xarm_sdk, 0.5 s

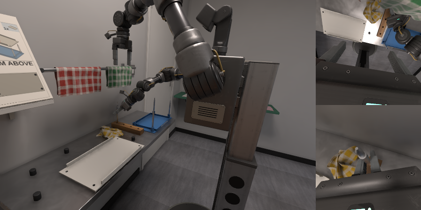R 674 -75 110, 65 37 -67, 50 -87 0, 11. L 527 45 461, 0 0 -100, 0 -100 0, 110. Base. Camera 10 768 487, 36 -89 -28, -92 -39 7
right.set_servo_cartesian([673.7, -75.2, 110.3, 179.8, -48.0, 30.0])
right.set_gripper_position(85)
left.set_servo_cartesian([526.7, 44.8, 460.5, -180.0, 0.0, 0.0])
left.set_gripper_position(850)
base.move(0.0, 0.0, 0.0)

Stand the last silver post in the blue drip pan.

right.set_servo_cartesian([612.1, -111.5, 127.7, 179.9, -48.0, 37.7])
right.set_gripper_position(0)
left.set_servo_cartesian([526.3, 44.5, 460.5, -180.0, 0.0, 0.0])
